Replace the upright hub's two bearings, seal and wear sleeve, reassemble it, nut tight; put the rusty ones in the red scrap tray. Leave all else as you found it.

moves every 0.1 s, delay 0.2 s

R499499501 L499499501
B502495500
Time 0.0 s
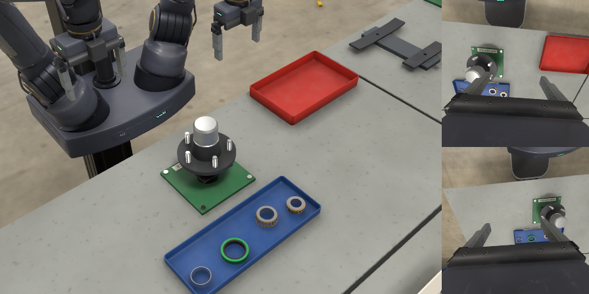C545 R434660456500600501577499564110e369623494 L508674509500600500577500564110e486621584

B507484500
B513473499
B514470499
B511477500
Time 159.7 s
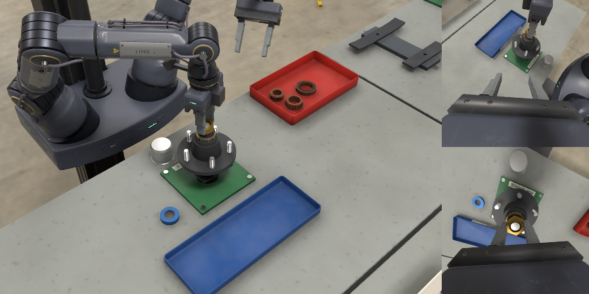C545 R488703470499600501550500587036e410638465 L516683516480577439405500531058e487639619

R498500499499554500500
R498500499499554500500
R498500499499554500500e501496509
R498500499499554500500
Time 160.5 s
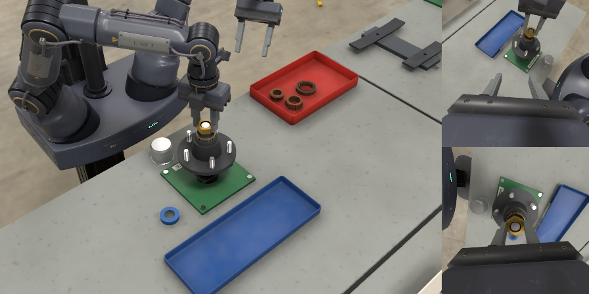C545 R488703470500600501585501448036e410632475 L516683516480577439405500531058e487639619

R497500499499530500500
R497500499499511500500
R498499500
R499498501500495500500
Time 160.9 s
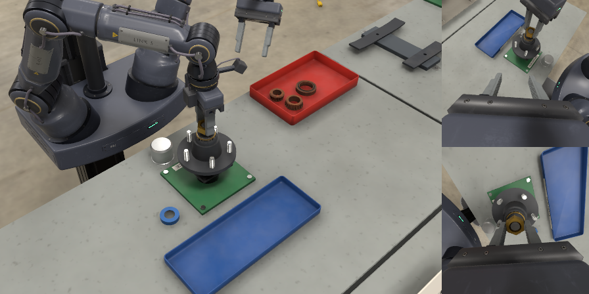C545 R488703470500600500543500410047e411630480 L516683516480577439405500531058e487639619

R499499501500475500500
R499500500500454500500
R499499500500445500500e499506485
R499499500500443500500
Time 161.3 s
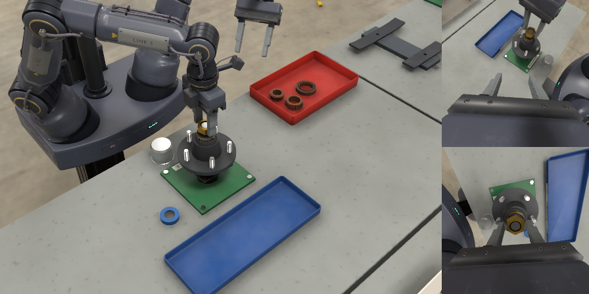C545 R487703470500600500564500423048e411631479 L516683516480577439405500531058e487639619

R499499500500443500500
R499500501500443500500
R499499501500442500500
R498499500499444500500e500508487
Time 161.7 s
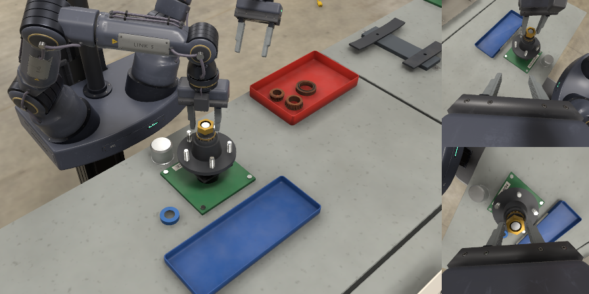C545 R488703470500600500600500500048e410633473 L516683516480577439405500531058e487639619

R498499500499444500500
R499500500500442501500
R499500500500442501500
R499499500500443500500
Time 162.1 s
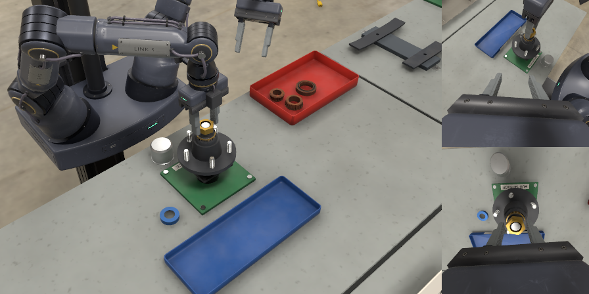C545 R488703470500600500565500576048e409636468 L516683516481577439405500531058e487639619

R498499500500443500500e500509486
R498500501500443500500
R498500500500443500500
R499499500500442500500
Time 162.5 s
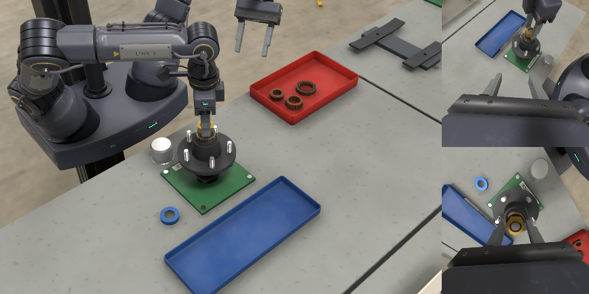C545 R488703470499600500484500599048e410639463 L516683516481577439405500531058e487639619

R499499500500442500500
R499499501499443500500e503512488
R498499500499443500500
R498500500500442501500
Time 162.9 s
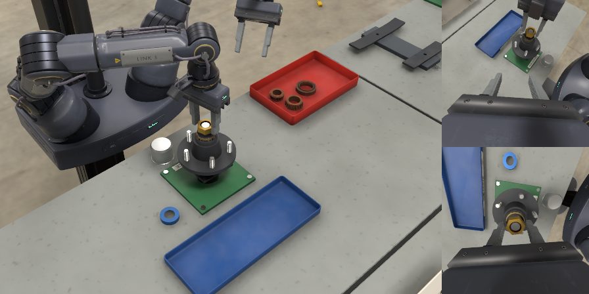C545 R488703470500600500414500551048e410643458 L516683516480577439405500531058e487639619

R499500500500442500500
R499500500500443500500
R498499500500443500500e504513490
R498499500500447500460
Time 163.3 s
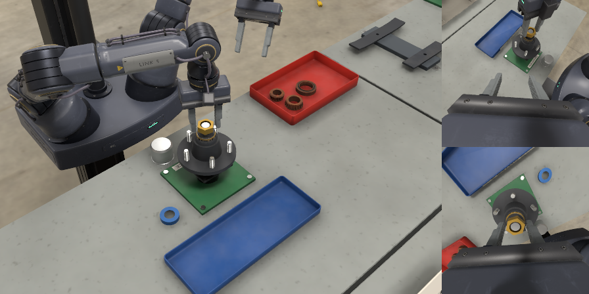C545 R488703470500600500406500466048e411648454 L516683516480577439405500531058e487639619

R499499500500466500460
R499499501500488500460
hold
hold
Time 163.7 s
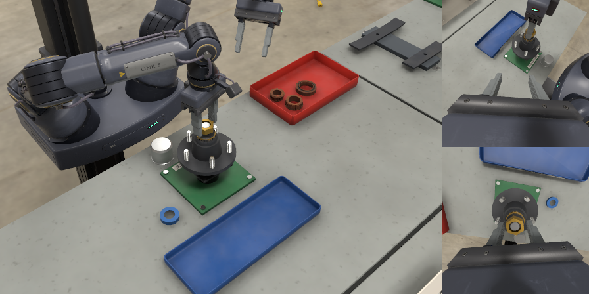C545 R488703470499600500443500418048e412652450 L516683516480577439405500531058e487639619

R498500500500500500463
hold
hold
R498500500500524500500
R498500500500549500500
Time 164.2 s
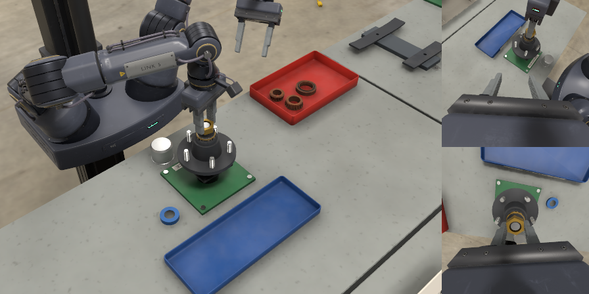C545 R488703470499600500443500418036e412652450 L516683516480577439405500531058e487639619

R498500500500557500500e497491507
R498500500500558499500
R498500500500557500500
R498500500500557500500
